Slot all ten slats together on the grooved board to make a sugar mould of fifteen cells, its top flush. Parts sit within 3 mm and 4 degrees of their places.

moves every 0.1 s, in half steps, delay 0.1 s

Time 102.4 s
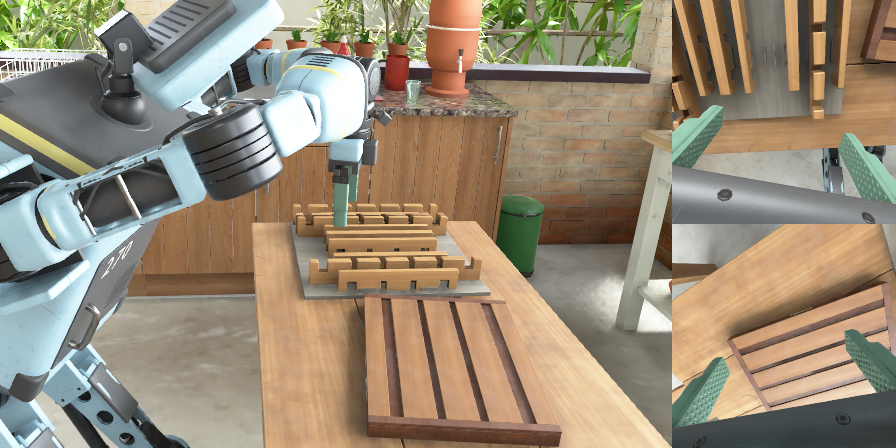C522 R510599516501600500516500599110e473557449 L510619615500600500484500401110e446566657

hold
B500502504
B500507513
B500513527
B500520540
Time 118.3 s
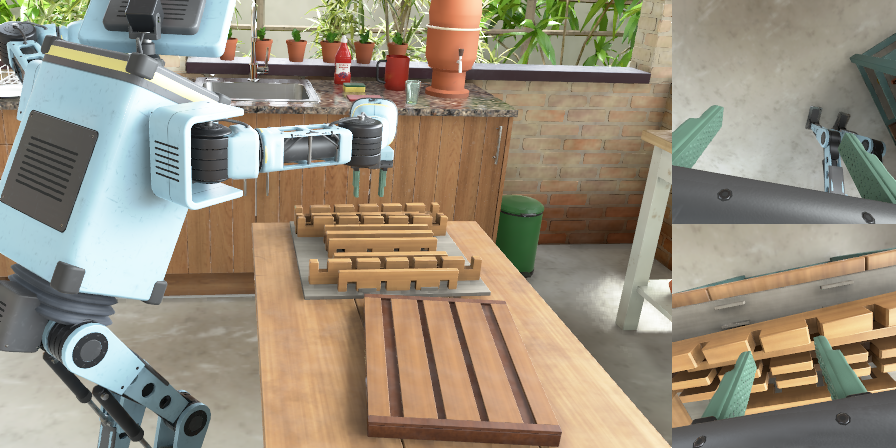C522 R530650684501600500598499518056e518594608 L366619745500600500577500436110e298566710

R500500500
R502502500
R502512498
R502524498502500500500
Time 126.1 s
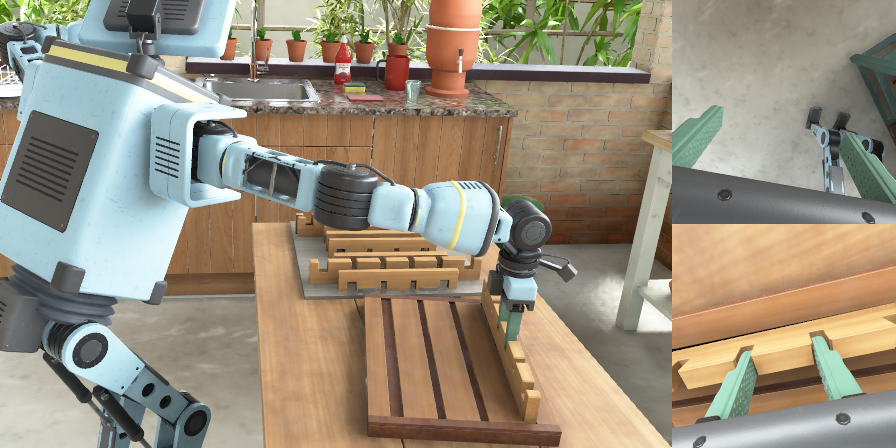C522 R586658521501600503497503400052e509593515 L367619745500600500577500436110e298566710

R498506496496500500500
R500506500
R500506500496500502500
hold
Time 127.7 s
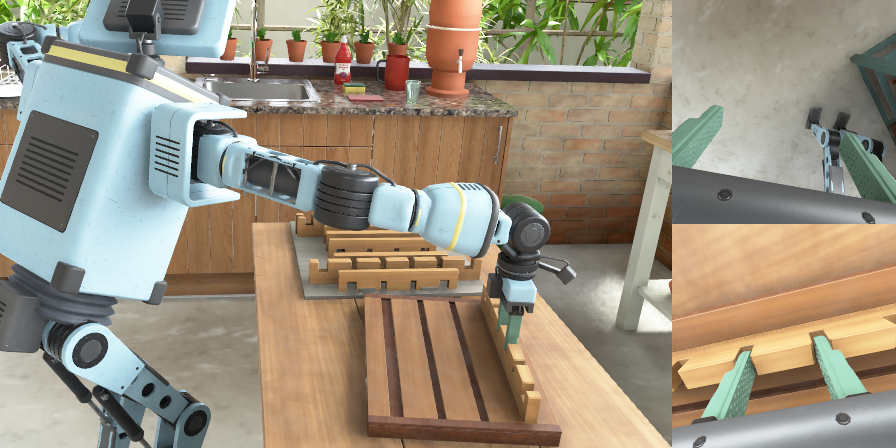C522 R586660521501600500497500400056e509593516 L367619745500600500577500436110e298566710

R498484502
R500478500
R502472500
R500474500
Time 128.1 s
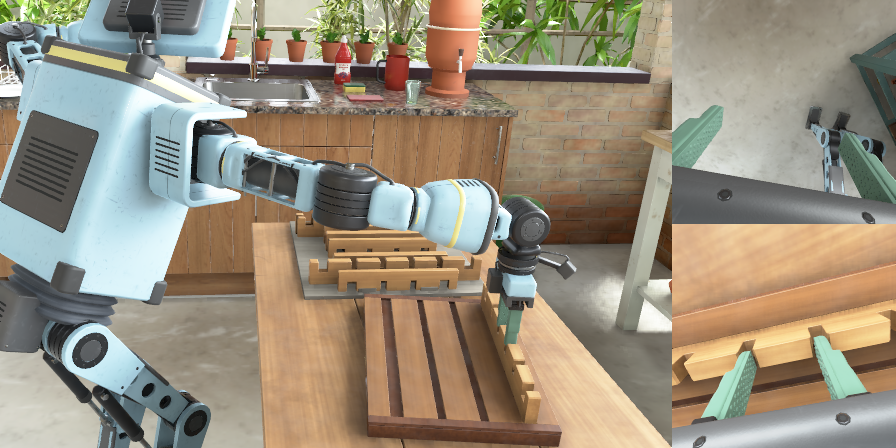C522 R586657521501600500497500400056e509593515 L367619745500600500577500436110e298566710

R500486500
hold
hold
R493500524500492500500
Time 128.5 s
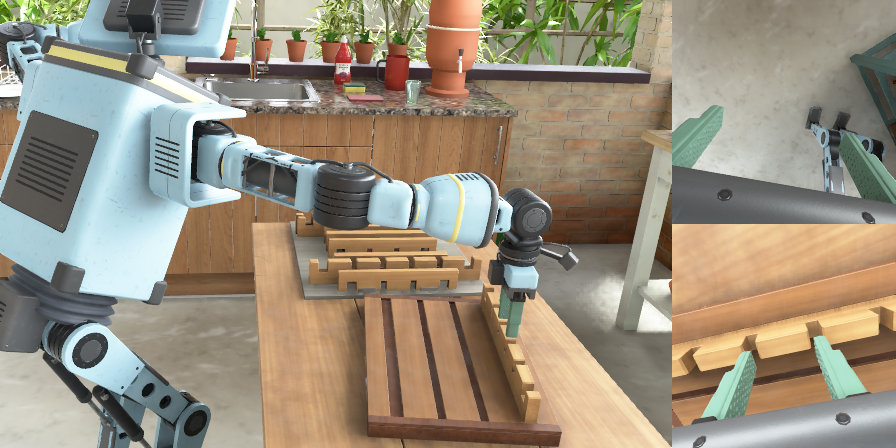C522 R586653521501600500497500400056e509593515 L366619745500600500577500436110e298566710

R483500549500484500500
R474500571500478500500
R467502584500474502500
R464502596500470502500
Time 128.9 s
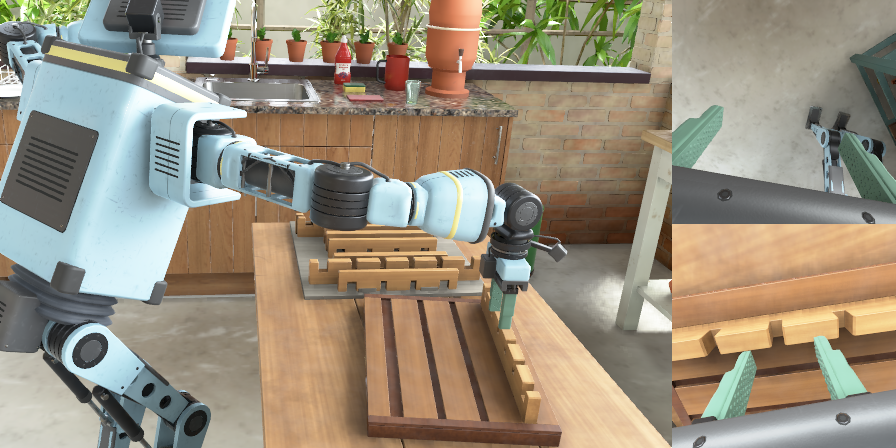C522 R583653530501600500507500400056e507592513 L367619745500600500577500436110e298566710

R464502602500466500500
R462500604500466500500
R462500604502466502500
R462502604502466502500
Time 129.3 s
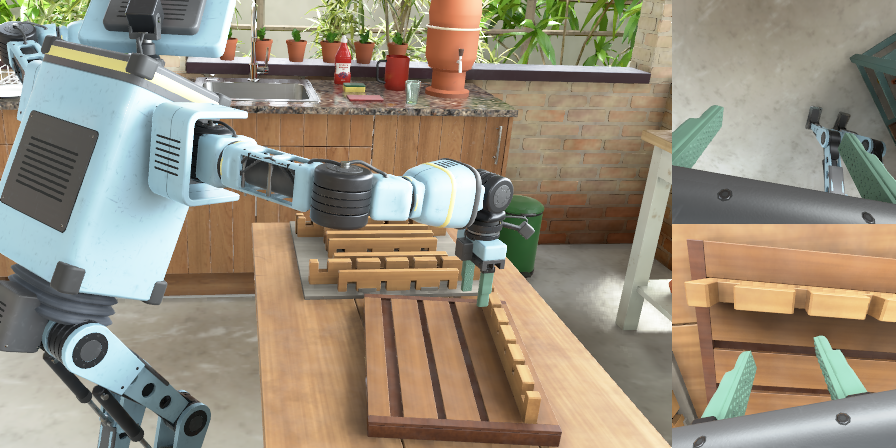C522 R575654552501600500531499405056e508592514 L367619745500600500577500436110e298566710

R464502604500466500500
R464500604500466500500
R462500604502466500500
R462502602502466502500
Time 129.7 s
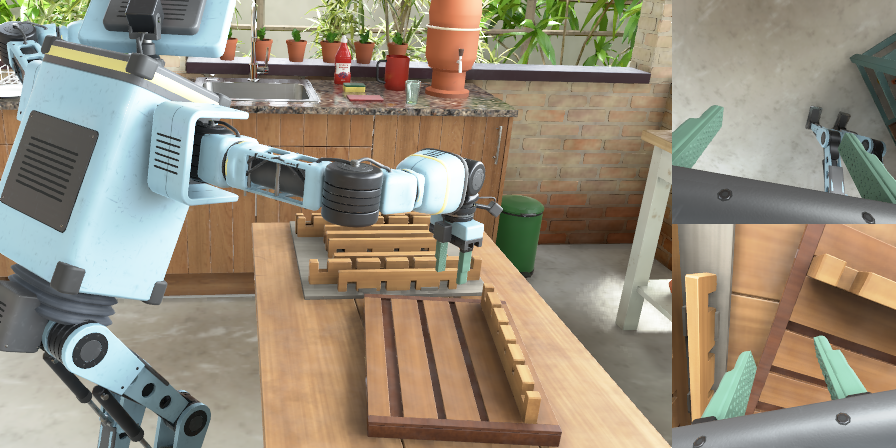C522 R567654575501600500554499416056e513593520 L367619745500600500577500436110e298566710

R464502602500466502500
R464502602500466500500e533500556
R462502604500466500500
R464498604500468500500
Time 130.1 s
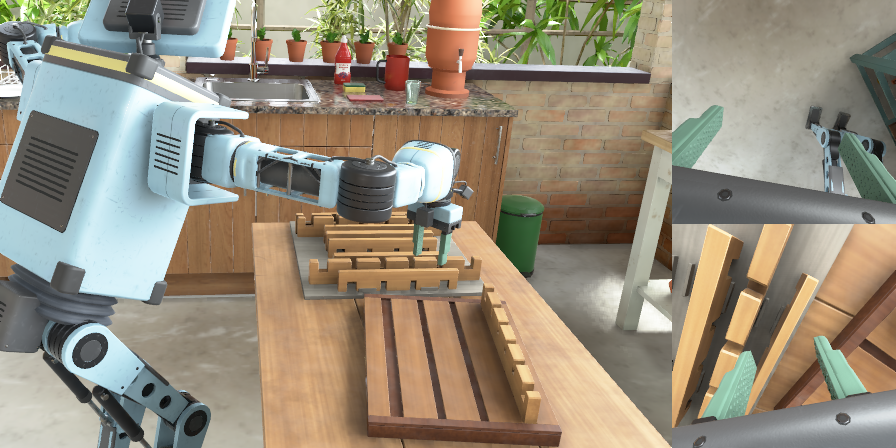C522 R559654597500600500574500433056e519594531 L367619745500600500577500436110e298566710

R462502604500466500500
R462502604502466500500
R462502602502466500500
R464500602500466500500
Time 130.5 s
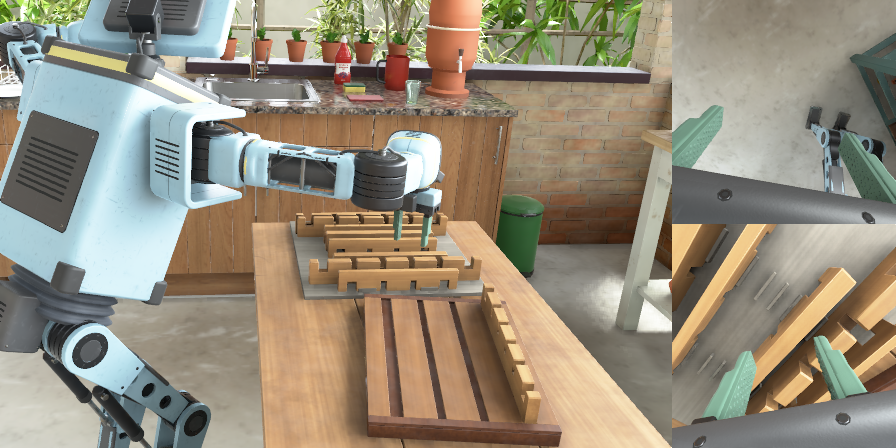C522 R551654620500600500589500454056e525595547 L367619745500600500577500436110e298566710

R464500604500466500500
R462500604500468500500e507498595
R462500604500468500500e500496596
R464500604502466500500e494500596
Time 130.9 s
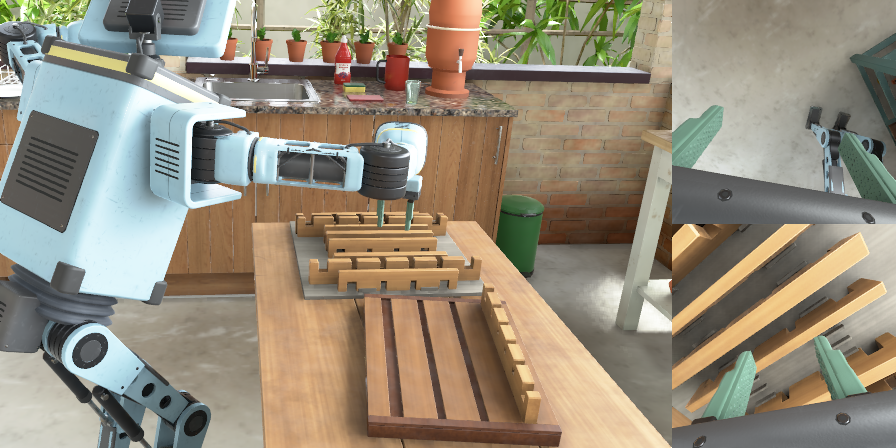C522 R543654642500600500597500477056e528596566 L367619745500600500577500436110e298566710

R464504600500466500500e489504595
R467502592500470500500
R469500580500474500500
R476498563502480500500
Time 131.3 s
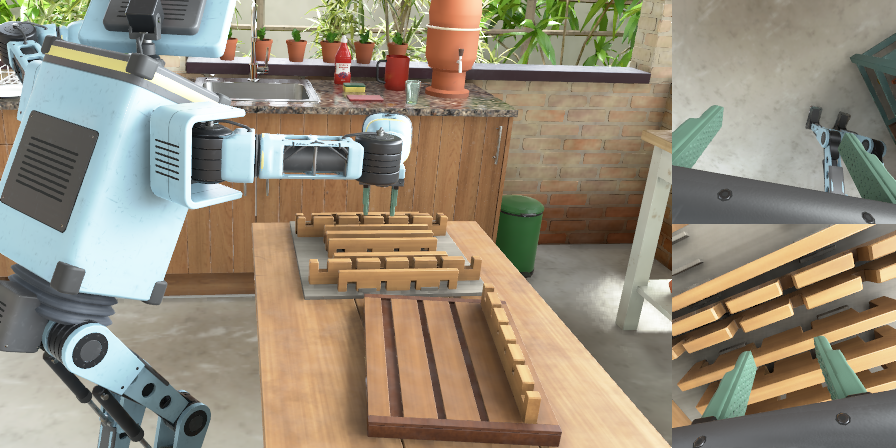C522 R535655664500600500600500502056e526596587 L367619745500600500577500436110e298566710

R483500545502486500500
R493500524
R498500508
hold
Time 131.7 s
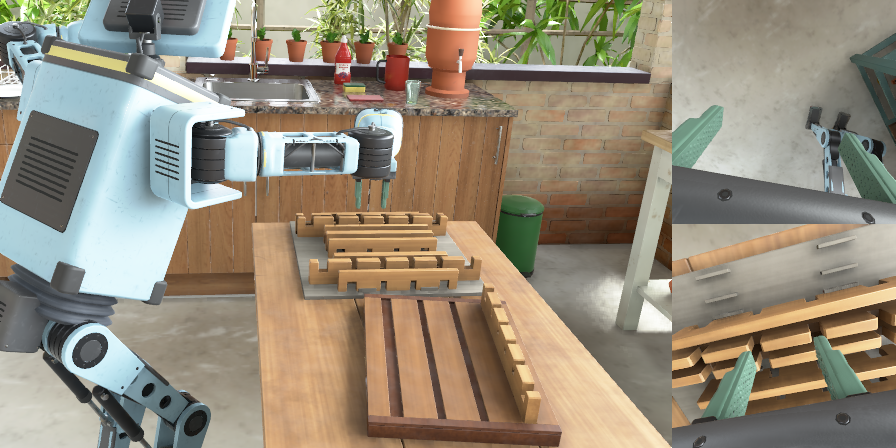C522 R531654674500600500599500513056e523597597 L367619745500600500577500436110e298566710

hold
R502512498
R502524498
R502526500
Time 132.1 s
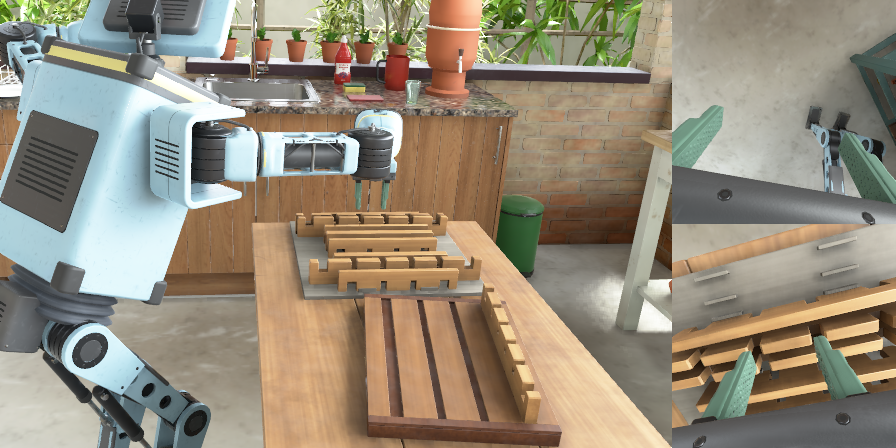C522 R532656674500600500599500513056e523597597 L366619745500600500577500436110e298566710

R502520500
R500518500
R500522500
R500526500
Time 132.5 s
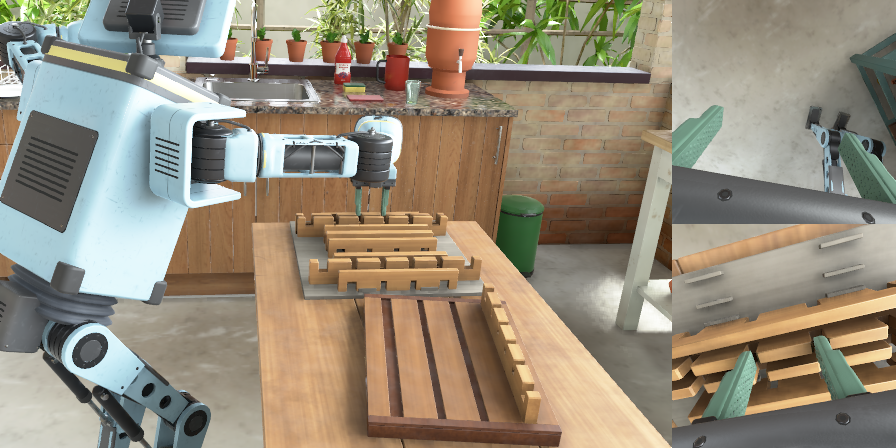C522 R532659674500600501599500512056e523599597 L366619745500600500577500436110e298566710

R500534500
R500536500
R500538498
hold
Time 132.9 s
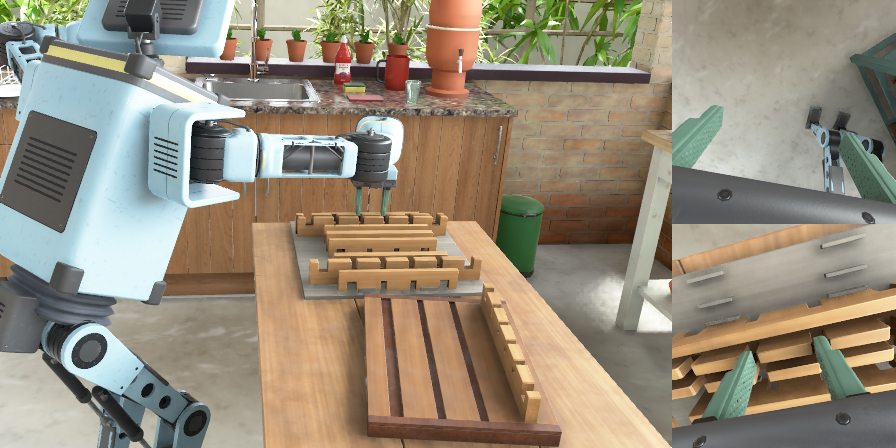C522 R532660674498600501599502513056e523600598 L366619745500600500577500436110e298566710

R502538498498502494460
R502538500496502494460
R500538500496500494460
R502518500500500494490
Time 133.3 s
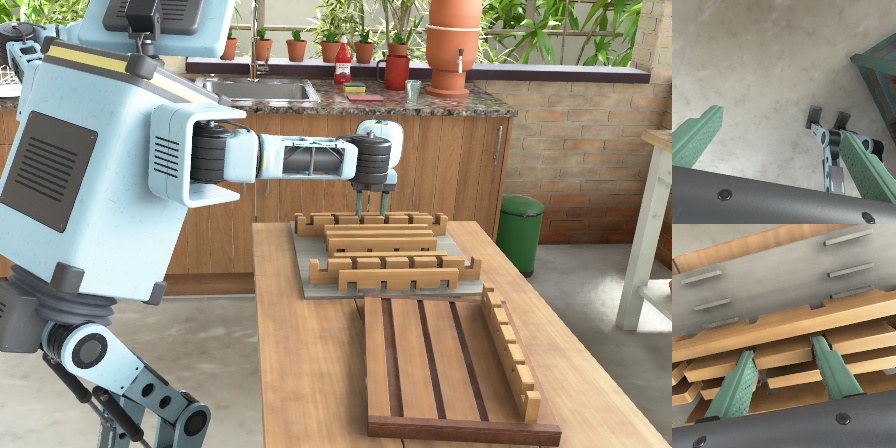C522 R532663674498600500599502512053e522601598 L366619745500600500577500436110e298566710

R502512498500500496490
R502512498500500498490
hold
hold
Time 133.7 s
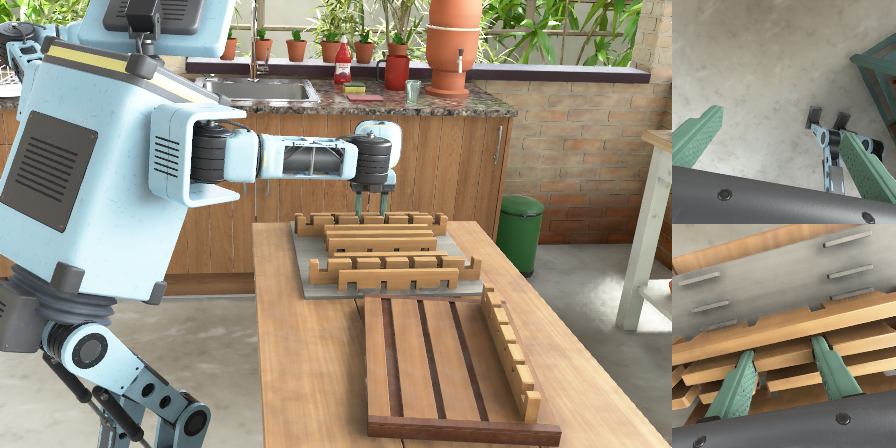C522 R532663674500600501599500512052e522601598 L366619745500600500577500436110e298566710

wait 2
R502488498
R502460498
R502426502
R500412494500498500500
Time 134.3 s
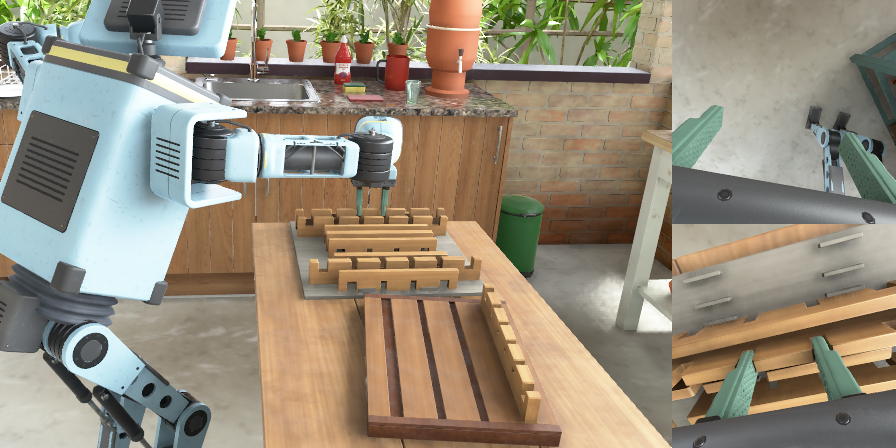C522 R532658674500600500599500512052e523599597 L367619745500600500577500436110e298566710

R508420466500490500500
R518440433500482500500
R523468409500476500500e523480413
R526488397500472500500
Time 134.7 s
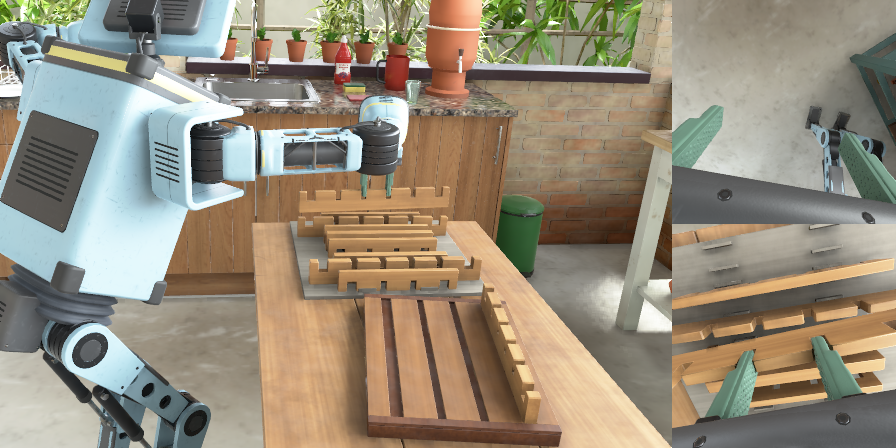C522 R534642664501600501598499522052e525592590 L367619745500600500577500436110e298566710

R524498393500472500500
R526500395500472500500
R526500395498472500500
R526500393498472500500
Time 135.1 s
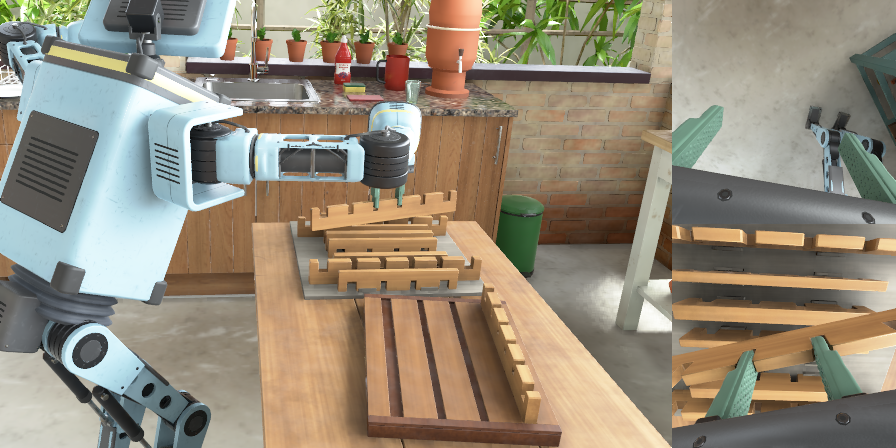C522 R540642641501600501591498542052e528591567 L367619745500600500577500436110e298566710

R526500393500472500500
R526500395500472500500
R526498395500472500500
R524498395500472502500
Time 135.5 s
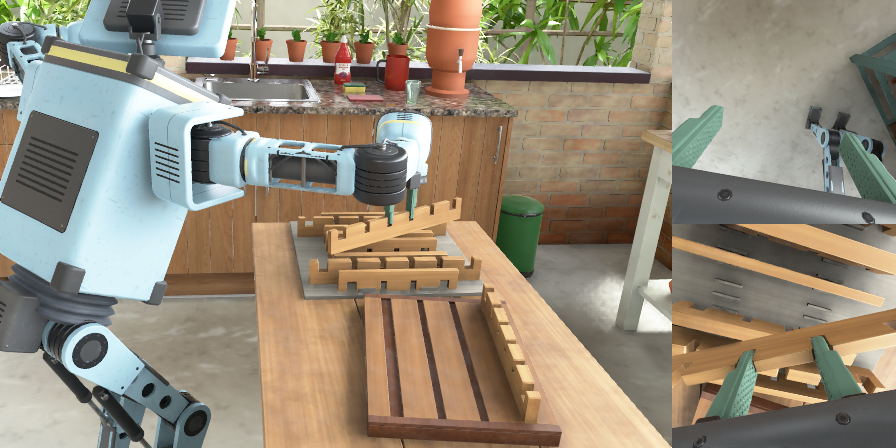C522 R545642618502600501579498561052e525592546 L367619745500600500577500436110e298566710

R524500395500472502500
R526500395500472500500
R526498395500472498500
R526498393500472500500
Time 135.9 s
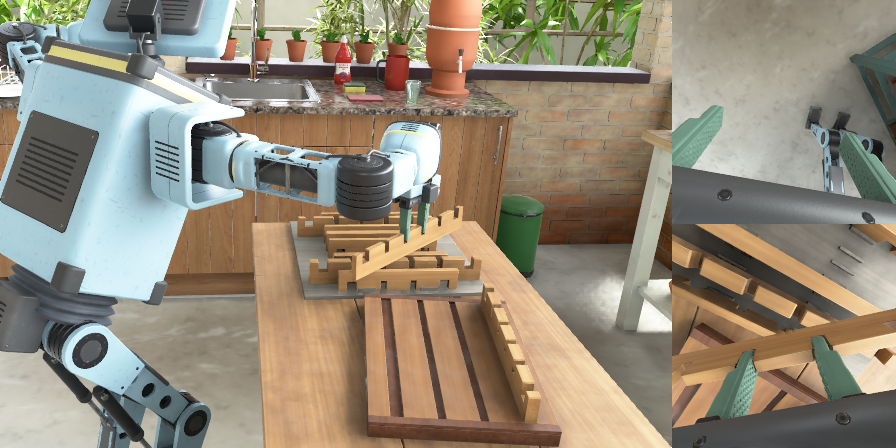C522 R551642596501600502565498576052e517592527 L367619745500600500577500436110e298566710

R526500393500472500500
R526500395500472500500
R526498395500472500500e459504450
R526498395500472500500e458508456
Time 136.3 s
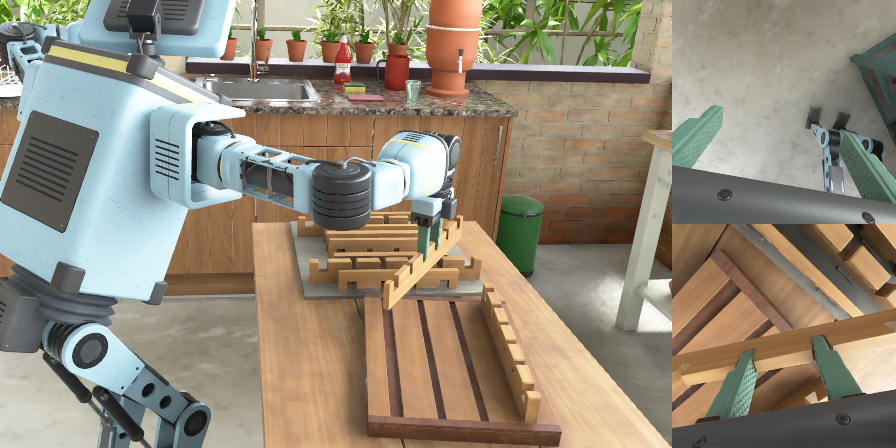C522 R556642572501600503547497588052e507592513 L367619745500600500577500436110e298566710

R526498395500472500500
R526500395500472500500
R526500395500472498500
R526498395500472498500
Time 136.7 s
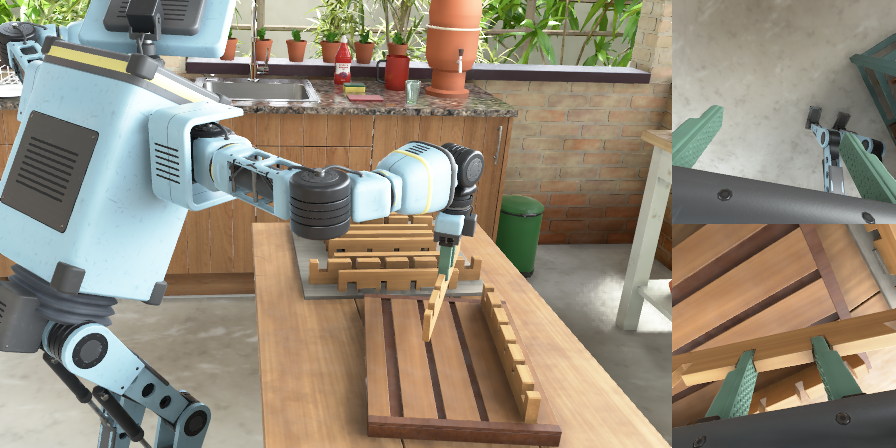C522 R562642550501600503527497596052e499592505 L367619745500600500577500436110e298566710

R524500395500472500500e479508483
R524506399500472500500
R521524419500478500500
R513542443498486500500
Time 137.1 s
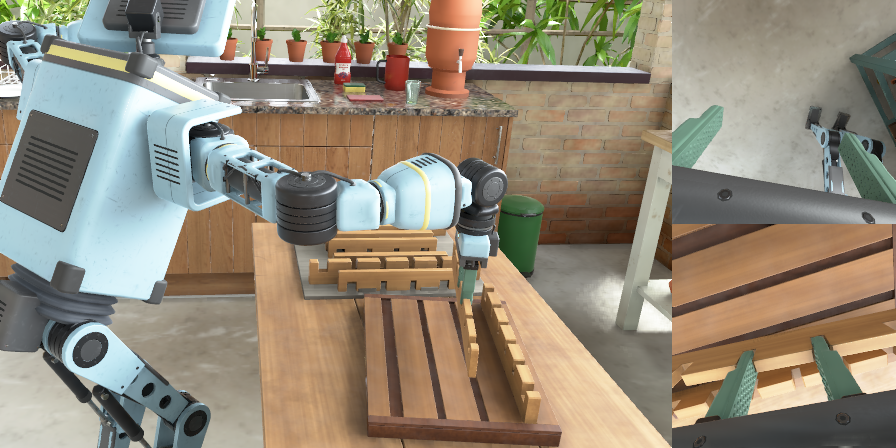C522 R567643527500600504507496600052e494593501 L367619745500600500577500436110e298566710

R508546472
R503542490
R500524500
hold
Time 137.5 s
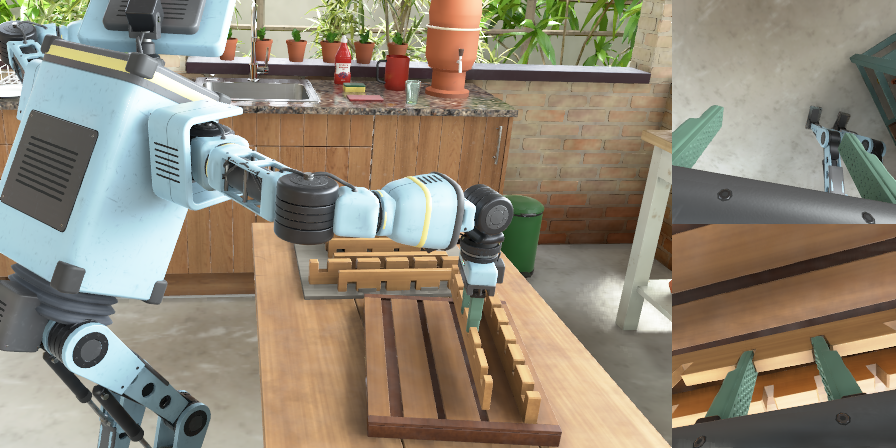C522 R568653522500600503503497600052e494593501 L367619745500600500577500436110e298566710

hold
hold
R502508502500500502500
R504518502500498506500
R504518500
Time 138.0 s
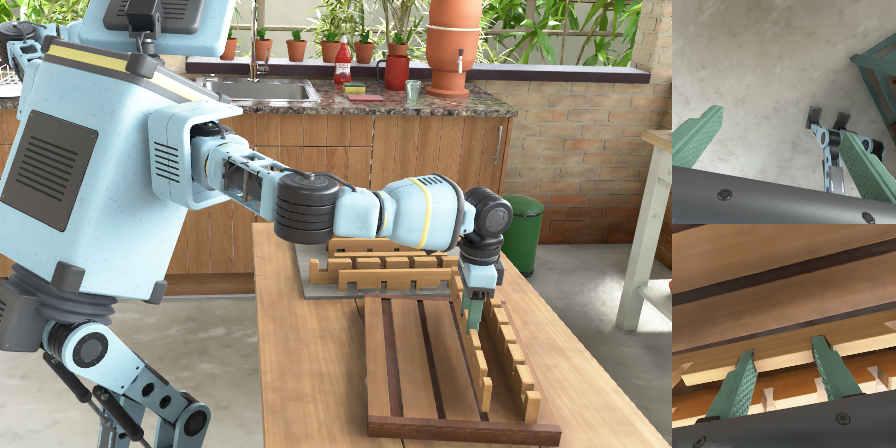C522 R568654522500600503503497600052e494593501 L367619745500600500577500436110e298566710

R500514500500500502500
R498512500
R498510500
R500508496
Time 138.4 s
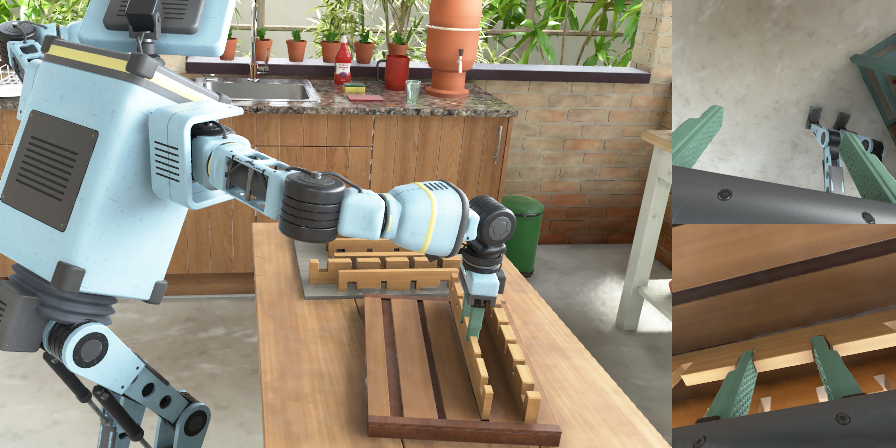C522 R569657522497600503502497600052e496593502 L367619745500600500577500436110e298566710

R500506492
R500506494496500500500
R500508496
R500508498496500500500
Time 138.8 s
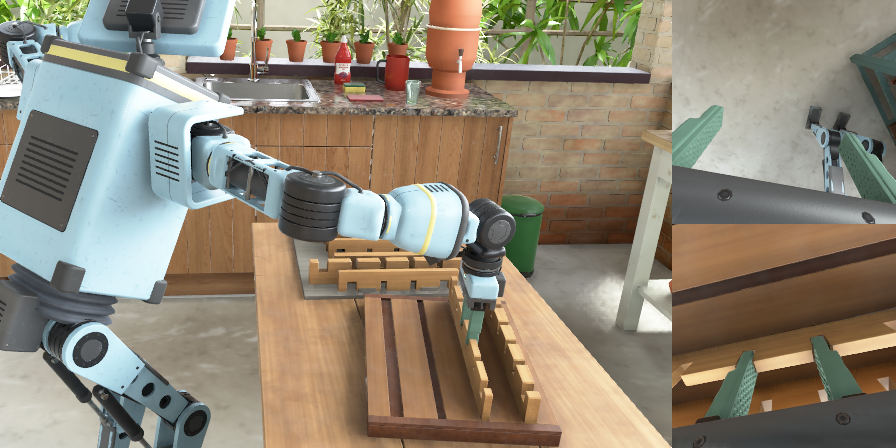C522 R569659522498600503502497600052e496593502 L366619745500600500577500436110e298566710

R500508500
hold
hold
R500502500500500500500
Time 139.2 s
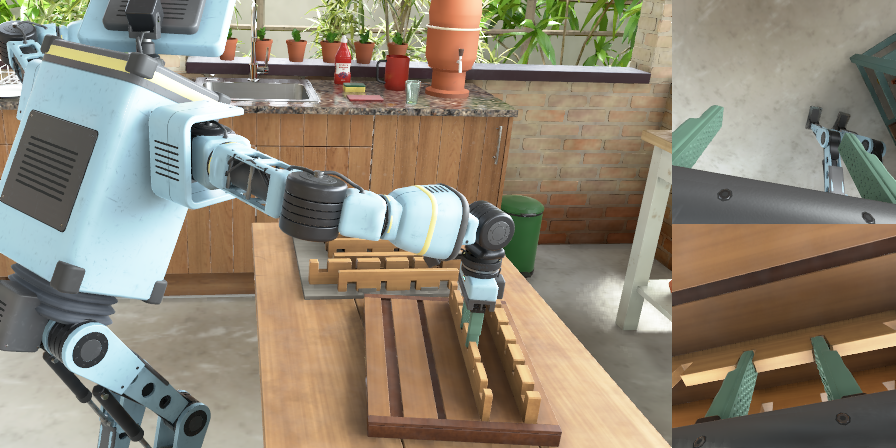C522 R569660522498600500502500600052e496593503 L366619745500600500577500436110e298566710

hold
hold
R500500500
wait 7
R500498500500500500510
R500500500500500500504
hold
R500500500
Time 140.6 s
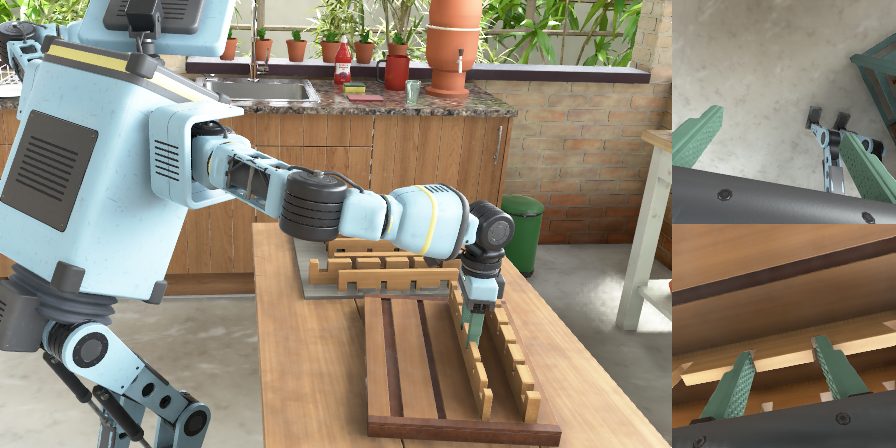C522 R569660522498600500502500600056e496593503 L367619745500600500577500436110e298566710

R500496500
R500490500
R498482500
R498476500
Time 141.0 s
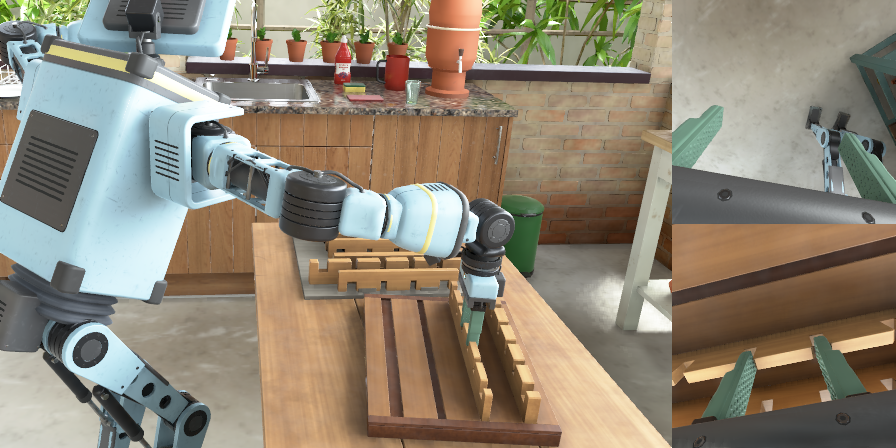C522 R569658522498600500502500600056e496593503 L367619745500600500577500436110e298566710

R500472500
R502478500
R502490500
R500498500
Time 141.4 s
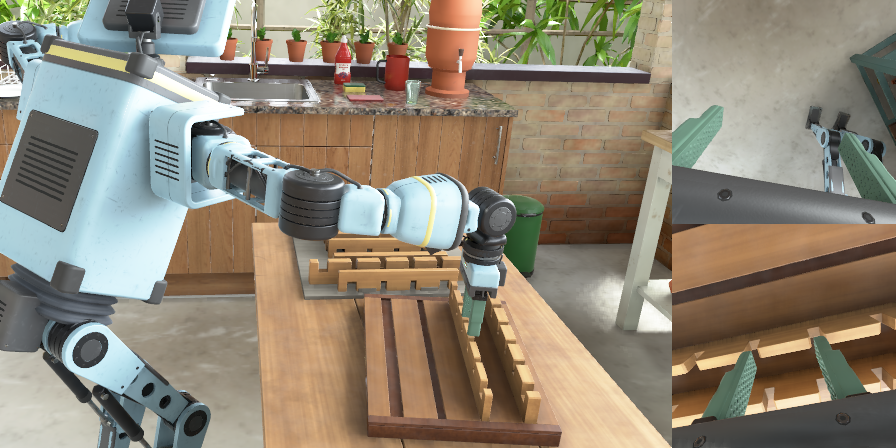C522 R569653522498600500502500600056e496592502 L366619745500600500577500436110e298566710

hold
R500500500500500500468
R495500516500508500500
R490500539500520500500
R487500557500530500500
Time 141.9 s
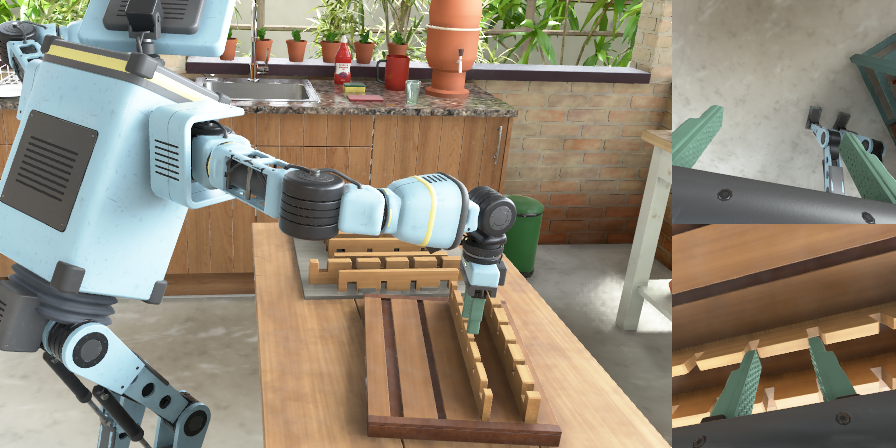C522 R569653523498600500505500600039e496592502 L367619745500600500577500436110e298566710

R484500563500536500500
R484500565500538500500e510508507
R484500565500538500500
R484500567500538500500
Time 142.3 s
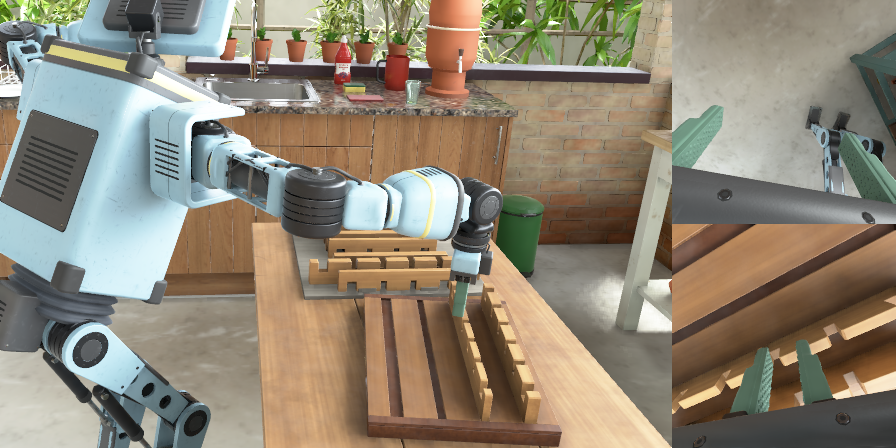C522 R565653536498600501529500596024e497592503 L366619745500600500577500436110e298566710

R482500567500540500500
R484498567500540500500
R484500565500540500500
R484500565500538500500
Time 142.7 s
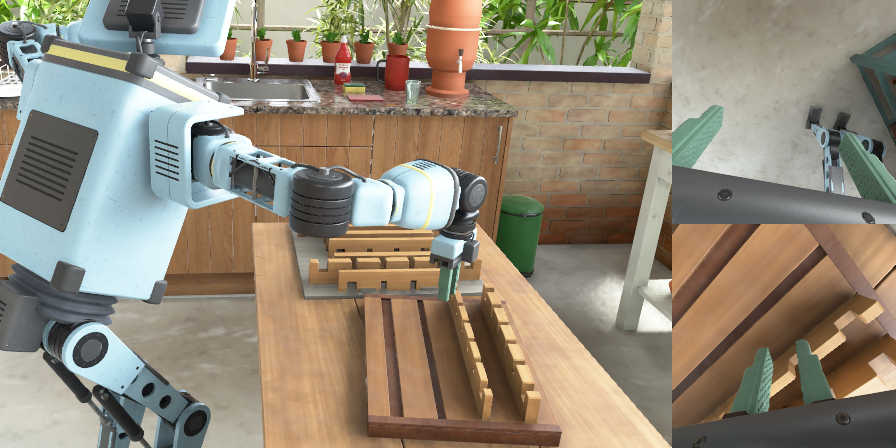C522 R562653550498600501556500583024e500592506 L367619745500600500577500436110e298566710

R484500565500538500500
R484500565500540500500
R484500565500540500500
R482500565500540500500
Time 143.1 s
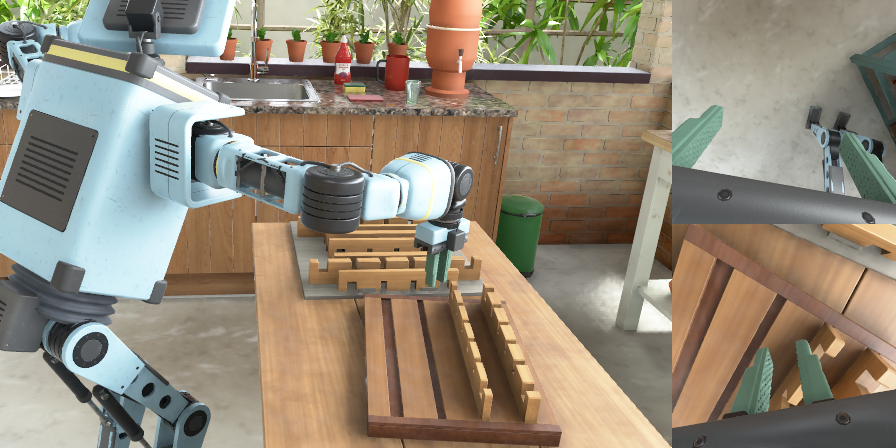C522 R559653565499600501577500563024e504592510 L367619745500600500577500436110e298566710

R484500567500540500500
R484500567500538500500
R484500565500538500500
R482500565500540500500
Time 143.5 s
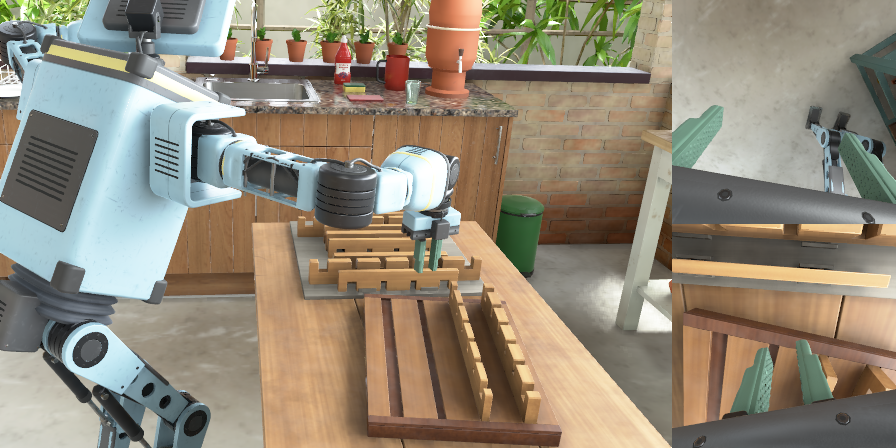C522 R555653579499600502592500538024e510592516 L367619745500600500577500436110e298566710

R484500565498540500500
R484500565498538500500
R484498565500538500500
R484498565500540500500
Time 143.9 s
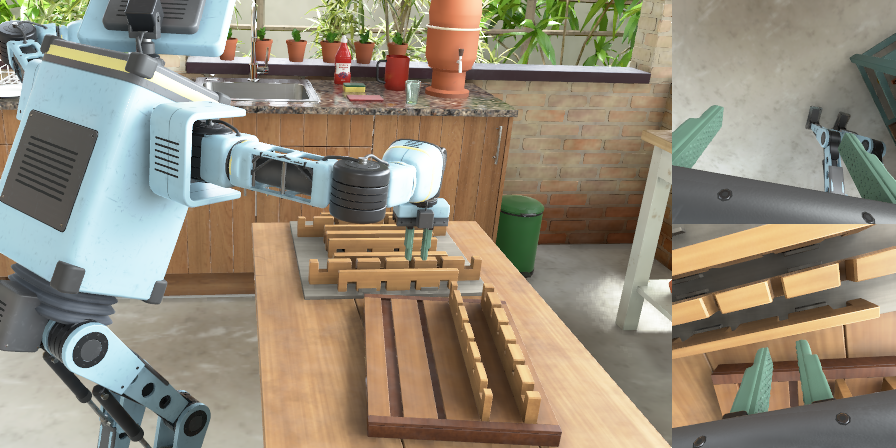C522 R552653593499600501599501510024e516593525 L367619745500600500577500436110e298566710

R484500565500540500500
R484502565500540498500e523494547
R484500565500540498500
R484498567500538500500
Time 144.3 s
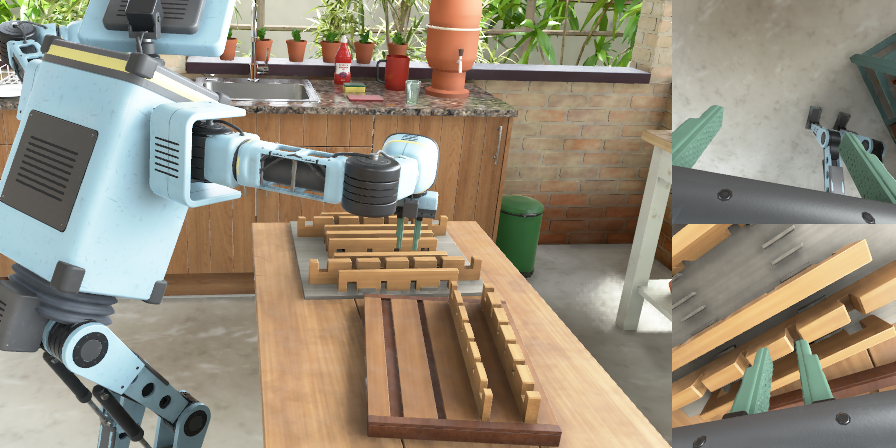C522 R548653607500600501598501481024e521593535 L367619745500600500577500436110e298566710

R482500565500538500500
R482500565500540500500
R484500565500540500500
R484500565500538500500
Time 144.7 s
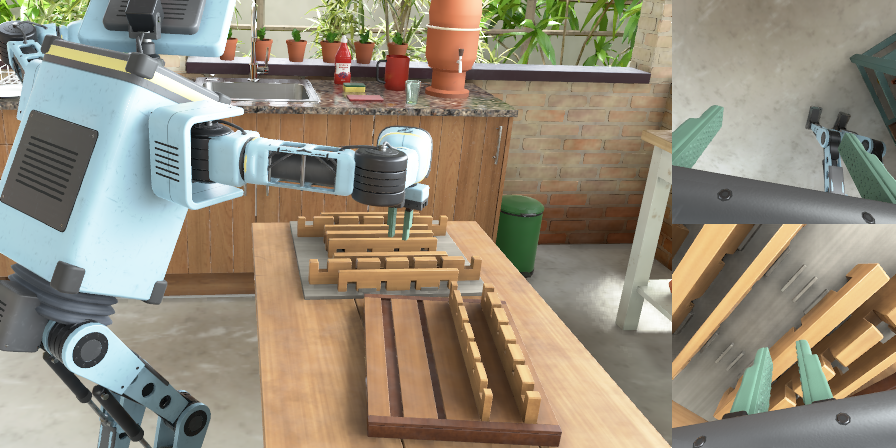C522 R545653622500600501588500453024e525593547 L367619745500600500577500436110e298566710

R484500565500538500500
R484500565500538500500
R484500565500540500500
R482500567500540500500
